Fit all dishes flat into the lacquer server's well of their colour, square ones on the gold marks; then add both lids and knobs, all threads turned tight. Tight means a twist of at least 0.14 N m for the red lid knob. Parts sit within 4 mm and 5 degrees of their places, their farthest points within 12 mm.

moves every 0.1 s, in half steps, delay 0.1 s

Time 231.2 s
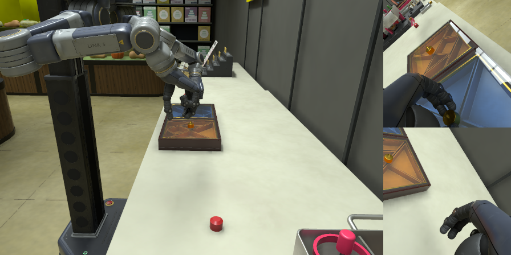C521 R489561435493600495583509555036t515521624i524572625m506572625r490540566l478539560e396517413 L497594564499600494501506600018t515469624i524436625m506435625r490457556l478458551e467519534

Lt500503500i500496500m500496500
Lt500507500i500494500m500494500r500501501l500501501
Lt500509500i500493500m500494500r500501502l500500503
Lt500507500i500496500m500496500r500502506l500501503
Lr500501504l501502506
Lm501500500r500503504
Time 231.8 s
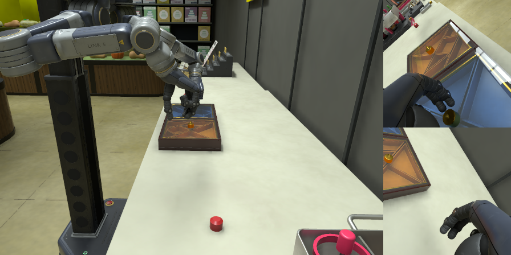C521 R489561435493600495583509555036t515521624i524572625m506572625r490540566l478539560e396517413 L497594564499600494501506600034t515478624i524428625m506428625r490459558l478459553e467519534

Lr500502503l500500503
Lr500501503l500500502
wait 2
Lr500499501l501500501
Lr500499501
L498492500r500499501
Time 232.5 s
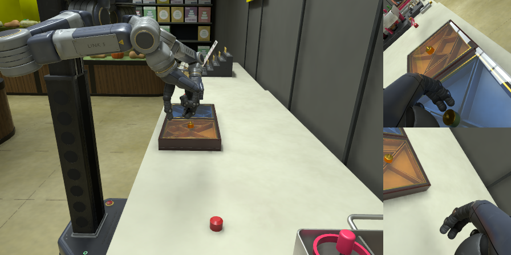C521 R489561435493600495583509555036t515521624i524572625m506572625r490540566l478539560e396517413 L497594564499600494501506600036t514479624i524428625m507428625r490461564l478461559e467519534

L498474502r500500501
L498458514500496500500r500500501
L494452541500490500500e522480513
L490456574500482500500e550462537
L488472603500474500500e572452567
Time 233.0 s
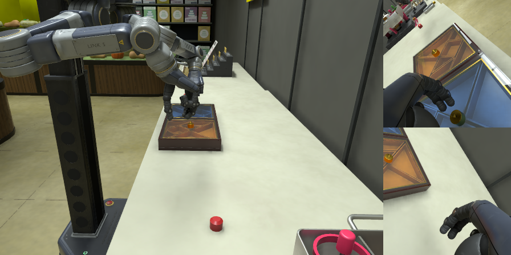C521 R489561435493600495583509555036t515521624i524572625m506572625r490540566l478539560e396517413 L497586568499600494498506600036t514479624i524428625m507428625r490460566l479461560e469516535

L489488621502470500500e573472587
L487496627502470502500e566482600
L485498625502468502500e557488607
L485500625504468499500e543502607
L485500625504468499500e532502615
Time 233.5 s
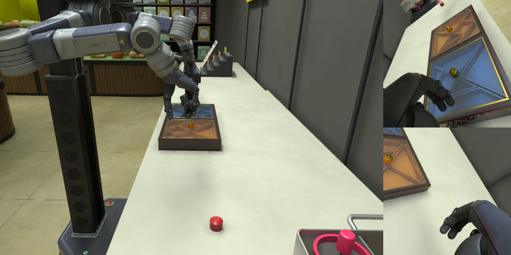C521 R489561435493600495583509555036t515521624i524572625m506572625r490540566l478539560e396517413 L494582600500600495470505595036t514479624i524428625m507428625r490460566l479461560e488508560

L485500625502468502500e525486622
L485500627502468502500e514488617
L485502627504468499500e501502611
L487506625504468499500e491506608
L487512623504470501500e482510603
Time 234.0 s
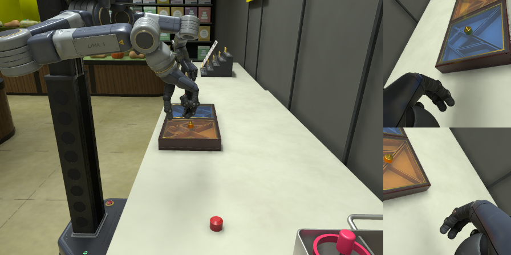C521 R489561435493600495583509555036t515521624i524572625m506572625r490540566l478539560e396517413 L491583635501600497442503581036t514479624i524428625m507428625r490460566l479461560e493507593

L488522615502472502500e475516594
L489538596502474502500e471522581
L492546570502482500500e474520558
L495546535502490500500
L499536510
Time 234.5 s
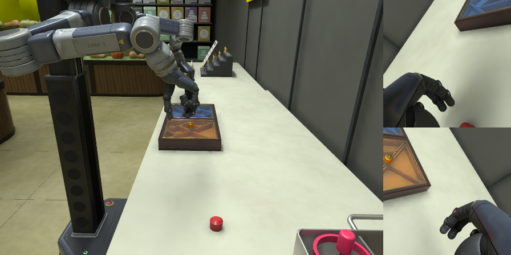C521 R489561435493600495583509555036t515521624i524572625m506572625r490540566l478539560e396517413 L488591664500600499424501565036t514479624i524428625m507428625r490460566l479461560e487512618

L500518500
hold
hold
hold
L498514500
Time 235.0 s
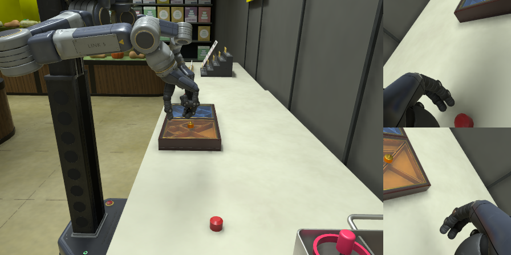C521 R489561435493600495583509555036t515521624i524572625m506572625r490540566l478539560e396517413 L488596665500600499423500564036t514479624i524428625m507428625r490460566l479461560e485515619

L500528500502500498500
L500534498
L500532498
L498526500
L498520500
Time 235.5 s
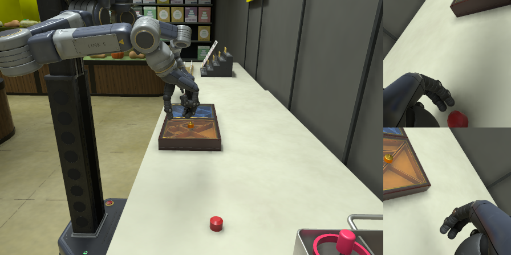C521 R489561435493600495583509555036t515521624i524572625m506572625r490540566l478539560e396517413 L489603665500600500423500564036t514479624i524428625m507428625r490460566l479461560e484519620

L498514498
L498508500e499498504
hold
hold
hold
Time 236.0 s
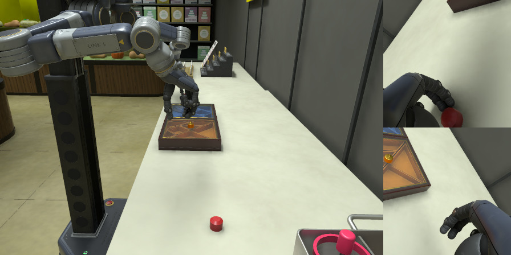C521 R489561435493600495583509555036t515521624i524572625m506572625r490540566l478539560e396517413 L488606665500600500423500564036t514479624i524428625m507428625r490460566l479461560e483520621

Lt501495500i499505500m500505500
hold
Lt500495500i500505500m500505500
Lt500496500i500505500m500505500
Lt500501500i500501500m500505500
Lt500499500i500501500m500501500
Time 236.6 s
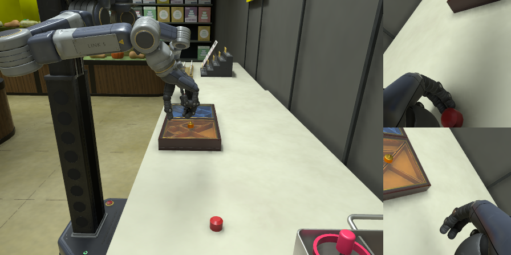C521 R489561435493600495583509555036t515521624i524572625m506572625r490540566l478539560e396517413 L488606665500600500423500564026t515474625i524433626m507433625r490460566l479461560e483520621

Lt501492498i499503499m500502499r500500499l500500499
Lt501484496i499506498m499504497r500500497l500500497
Lt501486497m499505498
Li499507498m500506498r500500497
Lm500506498r500500497l501499498
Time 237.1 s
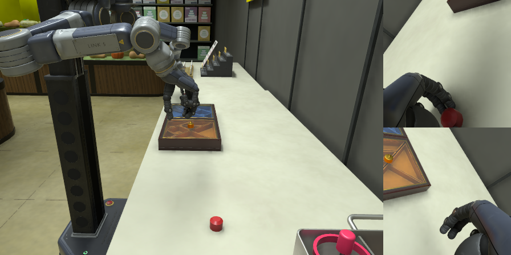C521 R489561435493600495583509555036t515521624i524572625m506572625r490540566l478539560e396517413 L488606665500600500423500564024t515473624i523434625m506434625r490460563l479460557e483520621

Ll501499498
Lt501487497r500500497l501499498
Lr500500497l500500498
Lt501486496l500500498
Li499508498m500507498r500499498l500500498
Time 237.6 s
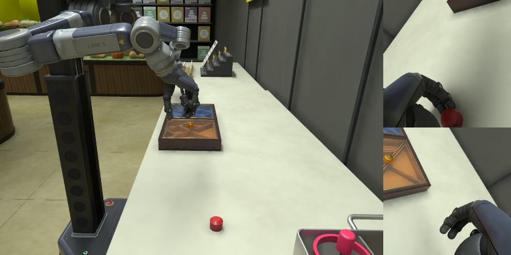C521 R489561435493600495583509555036t515521624i524572625m506572625r490540566l478539560e396517413 L488606665500600500423500564023t515473624i523434625m506434625r490460559l479459554e483520621

L498488500r500499498l500499498
L498470500t501486496
L501450496t501485496r500499499
L504432485l500499499
L511422464e530450455
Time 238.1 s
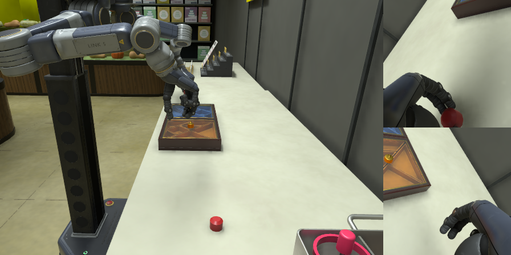C521 R489561435493600495583509555036t515521624i524572625m506572625r490540566l478539560e396517413 L489598664501600500423500564023t515473624i524434625m506434625r490459557l478459552e485517619

L521426432t501483496i499509498m500508497r499498499e536446428
L527440405t501483495e535452404
L529460391e527466389
L528478385m499508497e516474385
L524490384e506472384
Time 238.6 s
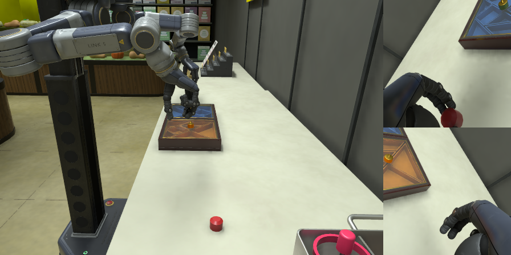C521 R489561435493600495583509555036t515521624i524572625m506572625r490540566l478539560e396517413 L496582641501600501423500563023t515473624i524435625m507434625r490457556l478458551e493505597

L520496384e495472392
L516500385e485476391
L512500387e475474394
L509500388e467466394
L502498387e456470399
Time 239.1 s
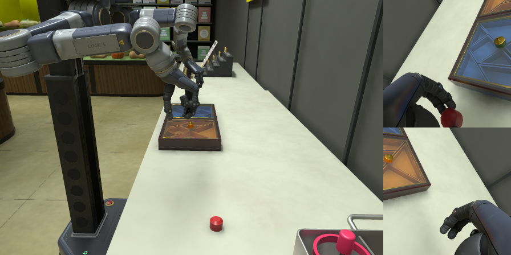C521 R489561435493600495583509555036t515521624i524572625m506572625r490540566l478539560e396517413 L501582608500600501423500563023t515472624i524435625m506434625r490457556l478458551e491497566

L498498387e449464406
L495500390e441462413
L491500392e432466415
L486502399e429470427
L486500411e436468446
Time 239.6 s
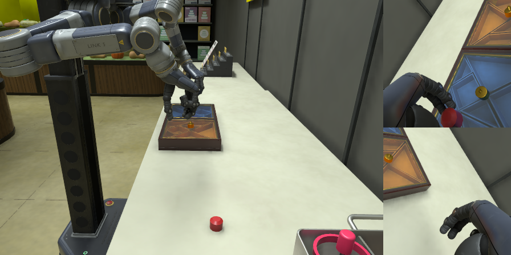C521 R489561435493600495583509555036t515521624i524572625m506572625r490540566l478539560e396517413 L499582577500600501423500564023t515472624i524435625m506434625r490457556l478458551e475487539

L489506435498500500500e447488455
L492516461e461520463
L496516482e474530473
L497508494e488514488
L498500500
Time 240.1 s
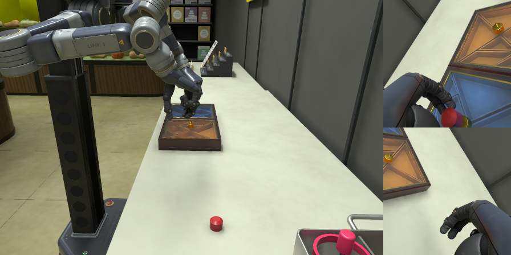C521 R489561435493600495583509555036t515521624i524572625m506572625r490540566l478539560e396517413 L497584563500600500423500564023t515472624i524435625m506434625r490457556l478458551e461487527

hold
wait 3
L499500504
hold
hold
hold
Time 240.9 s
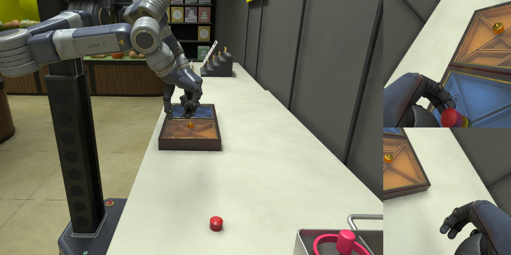C521 R489561435493600495583509555036t515521624i524572625m506572625r490540566l478539560e396517413 L497585564500600500423500564023t515472624i524435625m506434625r490457556l478458551e462488527

L498504500
L498510500
L498512502500500502500
L498512502
L498510502
L498508502e495516495
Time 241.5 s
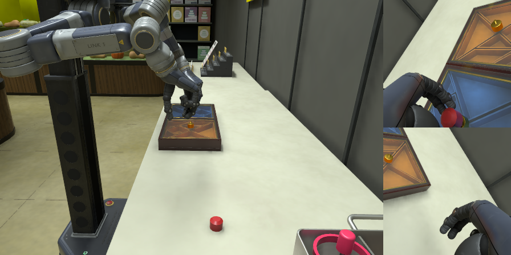C521 R489561435493600495583509555036t515521624i524572625m506572625r490540566l478539560e396517413 L497587563499600500423499564023t515472624i524435625m506434625r490457556l478458551e462490527

L498508502e491524491
L498506500e491522493
L498504500e493514495
L498504502
L498502502
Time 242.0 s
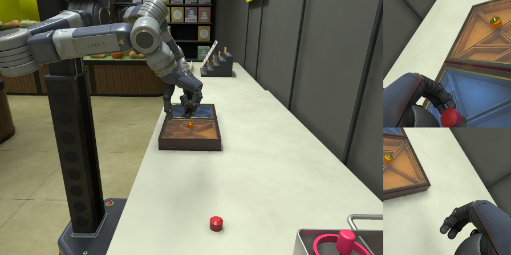C521 R489561435493600495583509555036t515521624i524572625m506572625r490540566l478539560e396517413 L497589564499600500423499564023t515473624i524435625m506435625r490457556l478458551e460494526

hold
hold
L498502502500532500500
L498502502500564500500e525542517
L498502502500588500500e529548522
L498502502500602500500
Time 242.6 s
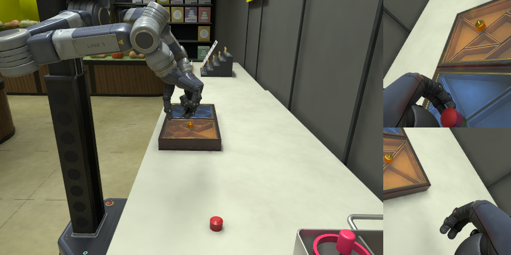C521 R489561435493600495583509555036t515521624i524572625m506572625r490540566l478539560e396517413 L497589564499600500440499580023t515473624i524435625m506435625r490457556l478458551e463499527

L498502502500608500500e519556524
L498502502500608500500
L498502502500596500500e506542515
L499502504500576502500
L499502504500544500500
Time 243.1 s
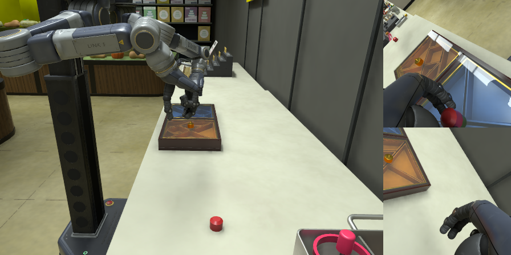C521 R489561435493600495583509555036t515521624i524572625m506572625r490540566l478539560e396517413 L497589564500600501532499595023t515473624i524435625m506435625r490457556l478458551e467513532

hold
L498502502500502500500
hold
R500500500t500499500i500502500m500502500 Lt501488497i499507498m500505498
R504508485500506500500 Lt500496499i500502499m500502499
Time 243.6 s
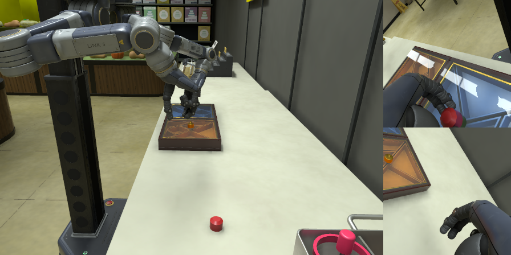C521 R489561435493600495583509555036t515521624i524572625m506572625r490540566l478539560e396517413 L497589564500600501549499587023t515473624i524435625m506435625r490457556l478458551e466515533

R512518468500512498500m500501500 Lt500501500i500499500m500499500
R519528451502520498500t500499500 Lt500502500i500498500m500498500
R527536434502526498500e510518503 L498498502t500503500i500497500m500497500
R533544419501532496500e516516502 L498482502t500504500i500496500m500496500e504484497
R537550406501536496500e522520501 L497464506500498500500t500506500i500494500m500494500r500502504l501502503e508462497
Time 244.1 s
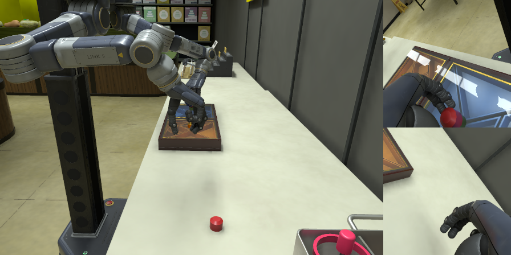C521 R494569421494600498592507540039t515520624i524574625m506574625r490540566l478539560e398521414 L497589564500600501549499587029t515476624i524432625m506432625r490457556l478458551e466515533

R539554402499538496500e531524502 L495450523500488500500t500504500r500501504l501503504e521440505
R541554401499540494500e536524501 L496442543502474498500r500502507l500501504e531424518
R541552401499540494500e543522502 L496450569502460498500l501502503e546420538
R539550404497538494500e549518501 L492462588502450500500r500501505l501502503e550444554
R534548414497534494500e551514501 L491470594502444500500r500500502l501501503e546472556
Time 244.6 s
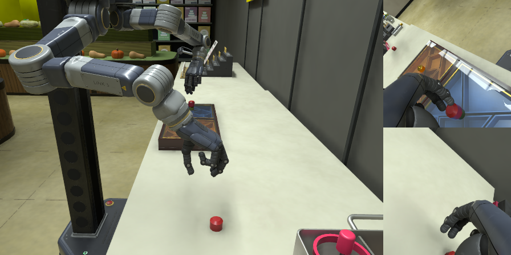C521 R506584393497600501600503504039t515520624i524574625m506574625r490540566l478539560e407526414 L497576575501600502527498596038t515480624i524427625m506426625r490460563l479461556e474499537

R530544425497530496500 L491474596504444499500r500500502l500500502e543484561
R521538449497522496500 L493476596504444499500
R510532472497512496500 L493476594504442501500r500500501l500500501
R504516487 L491476594502442502500l500500501
R500502498 L491476596502444500500e530486569
